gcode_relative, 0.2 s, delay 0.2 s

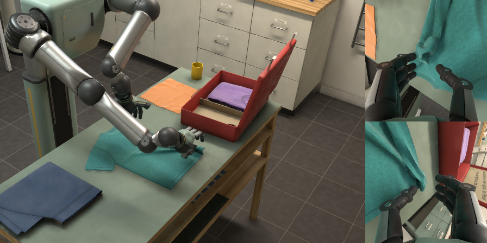R 698 23 66, -1 78 -62, -1 62 78, 38, tips 0 -28 145, 23 27 146, 0 27 147, -23 27 146. L 425 -31 91, -7 34 -94, 30 -89 -35, 41, tips 0 30 145, 23 -28 147, 0 -28 146, -23 -28 147. Base. Camera 1439 -1213 1190, -44 69 -58, 82 57 5

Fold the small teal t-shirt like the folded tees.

T1 G91 G1 X0.3 Y-8.6 Z13.2 A-3.8 B-1.1 C-0.6 S39.9
T2 G91 G1 X-3.1 Y4.4 Z12.7 A-3.8 B-0.4 C-1.3 S43.5
